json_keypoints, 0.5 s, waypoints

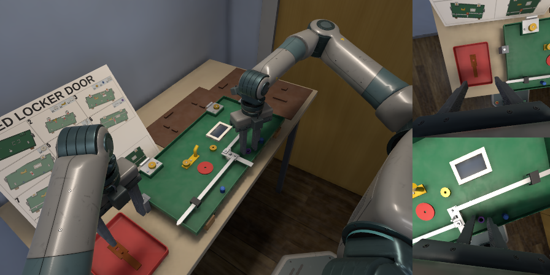R 496 -73 20, -1 0 -100, -43 -90 1, 34. L 525 399 128, 0 0 -100, 9 -100 0, 80. Camera 166 491 686, 50 -53 -69, -76 -65 -5
{"right": {"points": [496.2, -72.1, 139.8, 507.1, -48.1, 19.7, 484.0, -97.1, 20.0]}, "left": {"points": [525.4, 399.0, 247.5, 529.7, 349.0, 127.6, 520.9, 448.6, 127.5]}}

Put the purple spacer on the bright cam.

{"right": {"points": [496.2, -72.4, 138.3, 500.0, -63.7, 18.3, 491.3, -81.9, 18.4]}, "left": {"points": [525.6, 398.9, 247.5, 529.6, 349.0, 127.5, 520.9, 448.6, 127.5]}}
